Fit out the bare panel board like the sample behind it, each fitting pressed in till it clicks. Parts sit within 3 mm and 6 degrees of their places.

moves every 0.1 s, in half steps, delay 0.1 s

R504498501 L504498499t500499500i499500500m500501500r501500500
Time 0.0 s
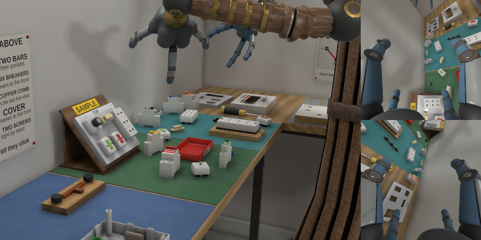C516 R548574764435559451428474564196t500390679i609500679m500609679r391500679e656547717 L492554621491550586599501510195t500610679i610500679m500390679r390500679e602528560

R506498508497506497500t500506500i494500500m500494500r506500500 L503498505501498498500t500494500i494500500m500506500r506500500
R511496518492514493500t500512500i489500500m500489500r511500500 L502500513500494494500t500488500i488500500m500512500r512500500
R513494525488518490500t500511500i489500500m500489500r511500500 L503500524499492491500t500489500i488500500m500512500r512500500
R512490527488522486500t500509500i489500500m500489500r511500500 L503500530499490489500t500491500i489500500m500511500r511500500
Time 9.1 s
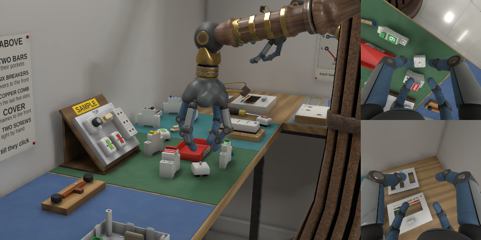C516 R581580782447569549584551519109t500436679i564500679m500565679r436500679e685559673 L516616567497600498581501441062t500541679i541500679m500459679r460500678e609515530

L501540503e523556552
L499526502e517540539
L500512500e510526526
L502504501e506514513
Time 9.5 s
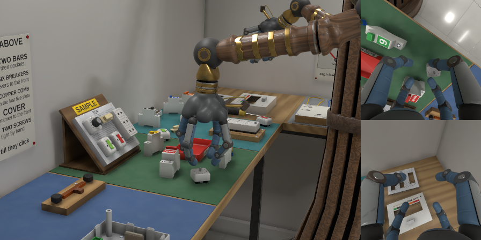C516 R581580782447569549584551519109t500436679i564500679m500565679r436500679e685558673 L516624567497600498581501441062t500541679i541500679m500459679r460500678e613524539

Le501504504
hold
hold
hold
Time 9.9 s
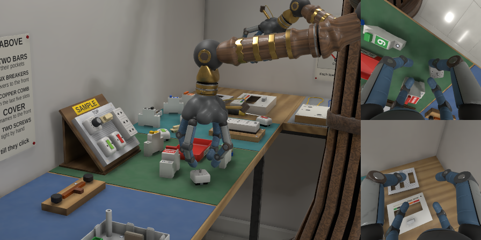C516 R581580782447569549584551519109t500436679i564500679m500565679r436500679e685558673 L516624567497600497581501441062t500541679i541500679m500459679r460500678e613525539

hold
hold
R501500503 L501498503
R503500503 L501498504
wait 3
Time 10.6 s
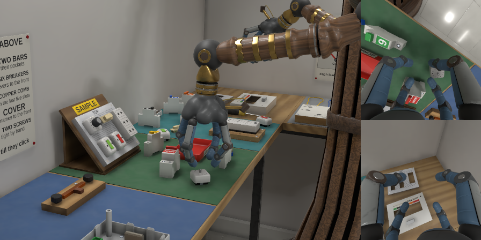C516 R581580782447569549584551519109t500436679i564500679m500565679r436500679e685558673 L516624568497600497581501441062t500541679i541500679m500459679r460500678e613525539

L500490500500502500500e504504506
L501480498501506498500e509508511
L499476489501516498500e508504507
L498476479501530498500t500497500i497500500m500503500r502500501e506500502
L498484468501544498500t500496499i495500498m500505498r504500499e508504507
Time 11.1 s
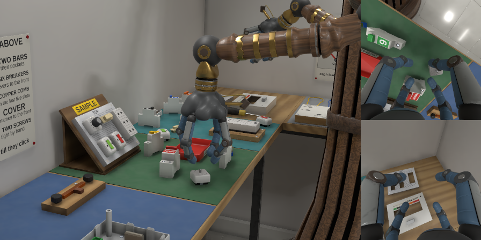C516 R581580782447569549584551519109t500436679i564500679m500565679r436500679e685558673 L516620566498600498575500434061t500540679i541500679m500459679r460500678e615526541

L498494461499554497500t500488495i482500493m500518493r517500493e508510513
L499504464499554497500t500498499i496500499m500504499r504500499e503504505
L500512468501546498500t500492497i489500496m500511496r512500496e499504504
L498518474501536498500t500506503i508500504m500492504r492500504e494502498
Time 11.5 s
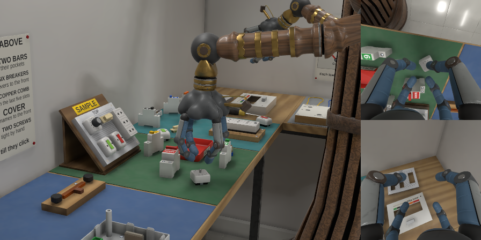C516 R581580782447569549584551519109t500436679i564500679m500565679r436500679e685558673 L515620558499600499545499411043t500533676i530500676m500470676r470500676e616527542

L499522483501524498500
L501516492500514500500
L501508498500506500500t500502501m500496501
R501500503 L502502501500502500500
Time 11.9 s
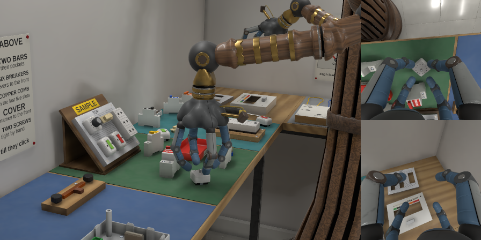C516 R581580782447569549584551519109t500436679i564500679m500565679r436500679e685559673 L515624554500600500529500404054t500537679i536500679m500464679r463500679e614526540

Li501500500
hold
hold
L499500502
L499506502
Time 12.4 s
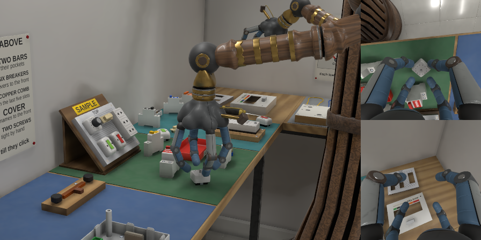C516 R581580782447569549584551519109t500436679i564500679m500565679r436500679e685559673 L515624554500600500529500404055t500538679i537500679m500463679r463500679e614526540

L502510501500502500500
L502510501
L501508503
L501510503
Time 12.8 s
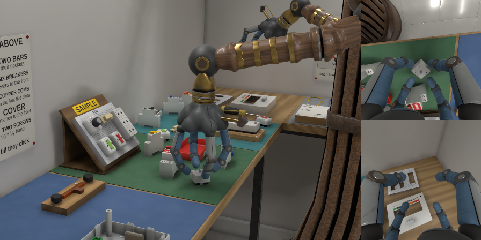C516 R581580782447569549584551519109t500436679i564500679m500565679r436500679e685559673 L515627554500600500528500404055t500538679i537500679m500463679r463500679e614526541

L501510503t500498500i498500500m500502500r501500500
L502508501t500495498i493500498m500506498r506500498
L500504500t500499500i499500500m500501500r501500500
L500502500t500496499i494500498m500506498r507500498
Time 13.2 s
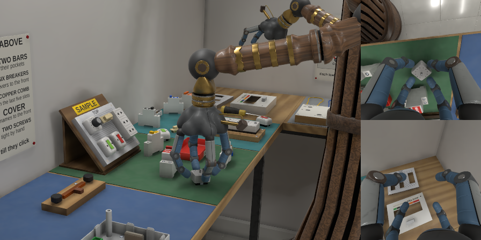C516 R581580782447569549584551519109t500436679i564500679m500565679r436500679e685559673 L515629554500600500528500404049t500535678i534500678m500466678r466500678e613527541

Lt500501501i502500501m500499501r499500501
Lt500498499i496500499m500504499r504500499
Lt500500501i501500501m500499501r499500501
Lt500496501i497500501m500503501r503500501
Lt500497501
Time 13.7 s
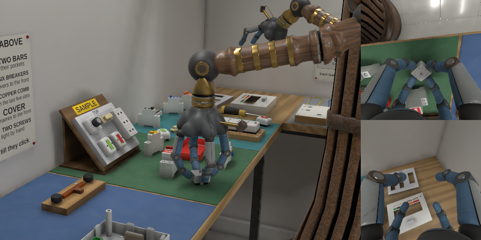C516 R581580782447569549584551519109t500436679i564500679m500565679r436500679e685559673 L515629554500600500528500404046t500533679i532500678m500468678r468500678e613527541

Lt500495500i496500501m500504501r504500501
Lt500494500i495500500m500505500r505500500
Lt500499500i498500500m500501500r501500500
Lt500496498i494500497m500506497r506500497
Lt500492495i488500494m500512494r512500494
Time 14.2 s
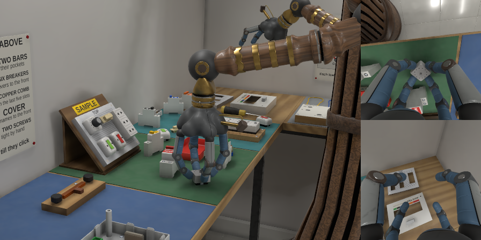C516 R581580782447569549584551519109t500436679i564500679m500565679r436500679e685559673 L515629554500600500528500404040t500530680i530500680m500470680r470500680e613527541

Lt500489494i484500492m500516492r516500492
L501498503i485500493
hold
hold
hold
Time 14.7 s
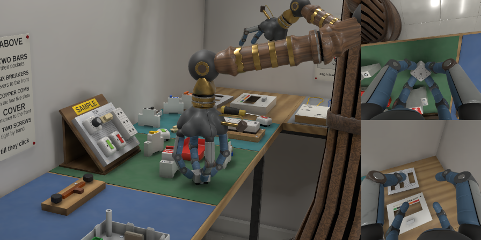C516 R581580782447569549584551519109t500436679i564500679m500565679r436500679e685559673 L515629554500600500528500404038t500528678i529500679m500471679r471500679e613527541

L502482501
L501462503497500501500
L501440515494498506500e524492503
L503426537489496513500e547516538
L505422577484492522500e563528560
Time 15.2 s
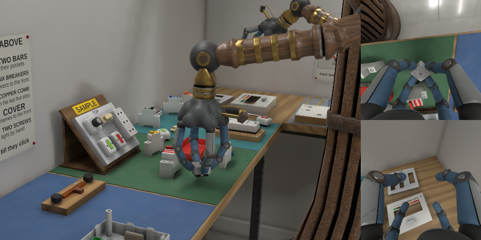C516 R581580782447569549584551519109t500436679i564500679m500565679r436500679e685559673 L515620556497600497529498404038t500528678i529500679m500471679r471500679e619527544

L507428616482488530500e563526564
L507448641489486534500
L505470655499486537500
L504488659509488537500
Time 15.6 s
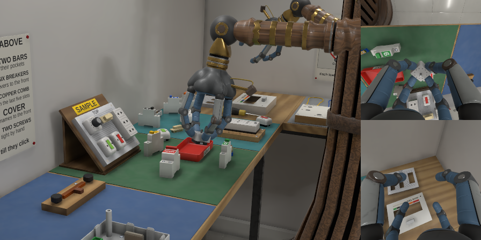C516 R581580782447569549584551519109t500436679i564500679m500565679r436500679e685559673 L516606581474596486539497408038t500528678i529500679m500471679r471500679e633532559

L505496661521490534500
L505500661531490527500
L505500661538492518500e516510535
L504502659543494510500e497516522
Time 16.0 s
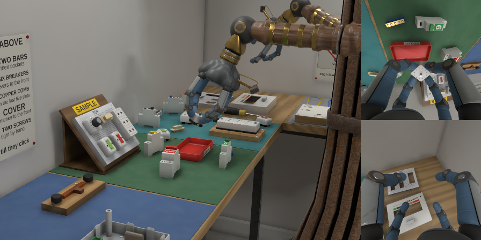C516 R581580782447569549584551519109t500436679i564500679m500565679r436500679e685558673 L516605617454589498545521413038t500528678i529500679m500471679r471500678e640536571

L504504659547496504500e490524526
L504502659548496501500
L506502659549496499500
L504504659549498497500
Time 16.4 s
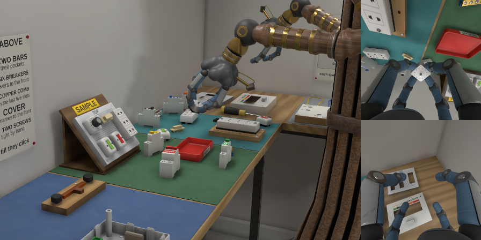C516 R581580782447569549584551519109t500436679i564500679m500565679r436500679e685559673 L516605652450583524548549427038t500528678i529500679m500471679r471500678e637542579

L505504657550498495500
L504502650546498494500
L505502642541498490500e454534532
L504502632528498484500e440542542
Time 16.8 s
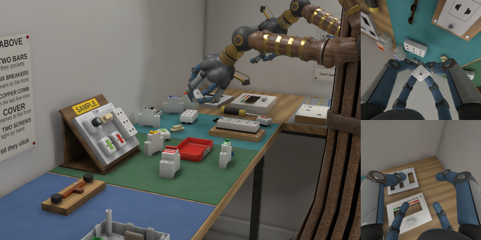C516 R581580783447569549584551519109t500436679i564500679m500565679r436500679e685558673 L517605687452573549552569449038t500528678i529500679m500471679r471500678e630549588

L503502623512498476500
L501500616501498471500e407556573
L501500608493498470500e389550572
L501500597486496472500e384542574
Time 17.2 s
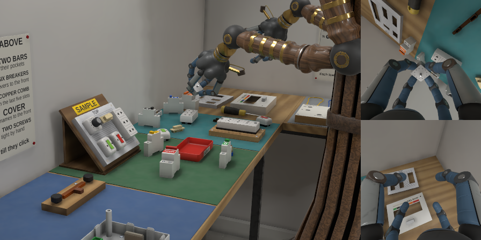C516 R581580783447569549584551519109t500436679i564500679m500565679r436500679e685559673 L518605714463576553565562456038t500528678i529500679m500471679r471500678e611561603

L501496589483496474500
L500496586483496476500
L500496584480494477500
L502498580478494478500
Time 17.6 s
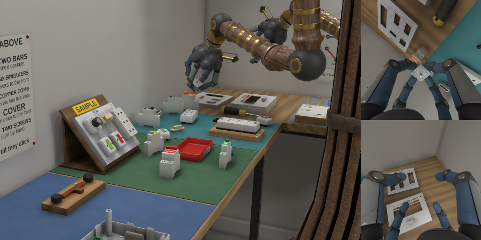C516 R581580783447569549584551519109t500436679i564500679m500565679r436500679e685558673 L518606734477588541577543452038t500528678i529500679m500471679r471500678e585566621

L500498580479494481500
L500502580479494481500
L501516582476494482500
L501530582474492483500
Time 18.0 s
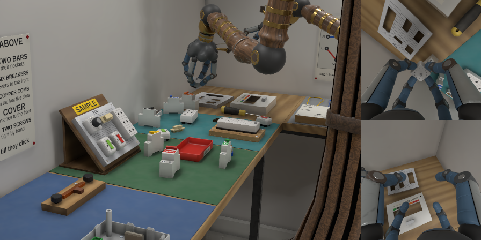C516 R581580783447569549584551519109t500436679i564500679m500565679r436500679e685558673 L518607751488596524584522451038t500528678i529500679m500471679r471500678e561562643

L501540576476492484500e429452612
L501550568479494487500
L504554554482496490500
L502546532490496493500
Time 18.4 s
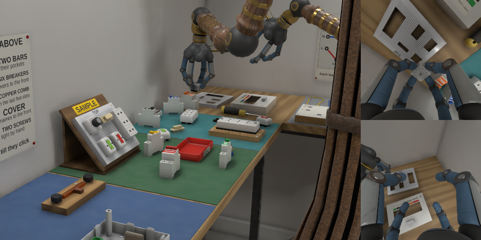C516 R581580783447569549584551519109t500436679i564500679m500565679r436500679e685558673 L519617767497600504588504454038t500528678i529500679m500471679r471500678e548551666

L501534515497498497500
L501520503501500498500
L501508498
L499502497
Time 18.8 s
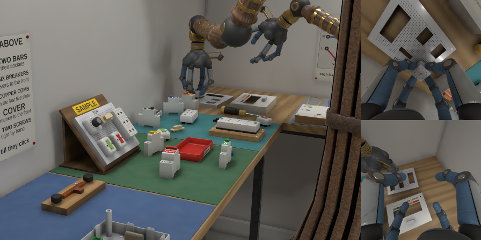C516 R581580783447569548584551519109t500436679i564500679m500565679r436500679e685558673 L519624771500600500589500455038t500528678i529500679m500471679r471500678e547548670

hold
hold
hold
hold
Lt500491496i485500493m499515493
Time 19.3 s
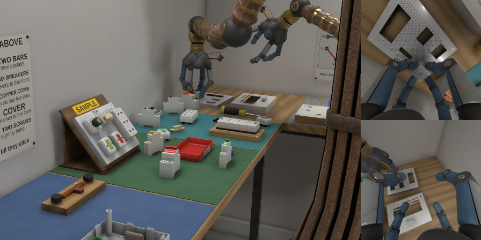C516 R581580783447569548584551519109t500436679i564500679m500565679r436500679e685558673 L519624771500600501589500455038t500528678i529500679m500471679r471500679e547548670

hold
L502498494
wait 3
L501500498t500488494i481500490m500519490r519500491
L499504502t500487494i480500489m500520490r520500490
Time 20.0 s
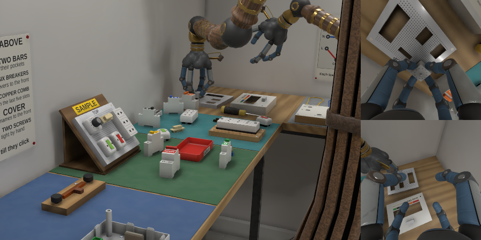C516 R581580783447569548584551519109t500436679i564500679m500565679r436500679e685558673 L519624770500600501589500455038t500528678i529500679m500471679r471500679e547549670

L501506503
L502508501
L500508500
L501508498
